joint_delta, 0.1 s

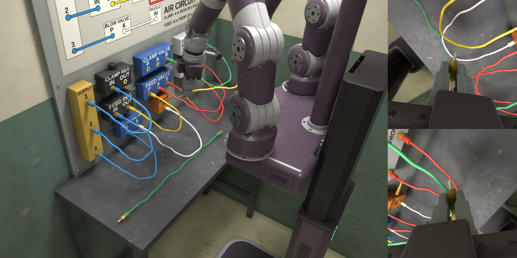R joints 26 -7 35 121 39 11 -14, 380 -315 1103, 40 -6 -92, -70 -67 -26, 13. L joints -30 7 21 112 -10 35 86, 373 35 1112, 13 4 -99, 74 -66 7, 13. Torso joints 816. Base. Camera -219 857 1693, 45 -67 -59, -81 -58 3

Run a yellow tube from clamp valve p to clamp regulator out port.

R462517413504471573516487 L573458502464586542285487 T504
